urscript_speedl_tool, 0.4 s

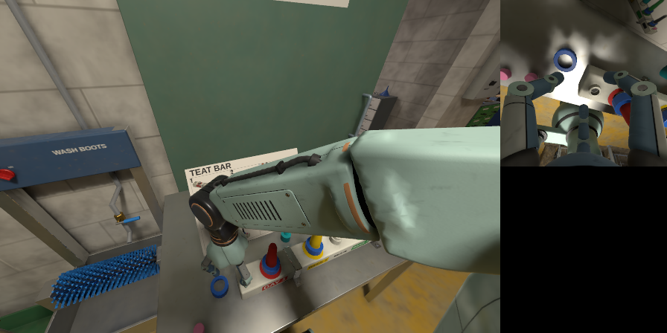R -47 473 214, 5 100 0, 97 -5 24, 68, tips 0 -42 147, 37 21 147, -36 21 146. Base. Camera 574, 0 56 83, 100 0 0

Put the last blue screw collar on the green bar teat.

speedl(in_tool([-0.008, -0.095, 0.097, -0.04, 0.01, -0.17]), a=5)
rq_move(132)
set_thumb([0.000, 0.000, 0.000])
set_index([0.000, 0.000, 0.000])
set_middle([0.000, 0.000, 0.000])
set_base([0.000, 0.000, 0.000])
